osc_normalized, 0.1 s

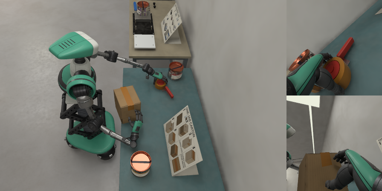R 387 -311 916, -17 99 -1, 63 12 77, 73, tips 15 3 124, 21 91 126, 4 91 125, -12 92 122, -27 91 109. L 701 83 803, 18 -6 -98, -95 26 -19, 96, tips 15 4 125, 22 -115 118, 3 -114 120, -13 -111 119, -28 -109 99. Base. Camera 265 -1183 2209, 14 62 -77, 98 -17 4

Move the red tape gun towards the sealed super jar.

[0.000, 0.000, 0.000, 0.000, 0.000, 0.000, -0.52, 0.000, 0.000, 0.000, 0.000, 0.000, 0.000, 0.000, 0.000, 0.000, 0.000, 0.000, 0.000, 0.000, 0.000, 0.000, 0.002, -0.001, -0.003, 0.000, 0.000, 0.000, -0.85, 0.000, 0.000, 0.000, 0.000, 0.000, 0.000, 0.000, 0.000, 0.000, 0.000, 0.000, 0.000, 0.000, 0.000, 0.000, 0.000, 0.000, 0.000]
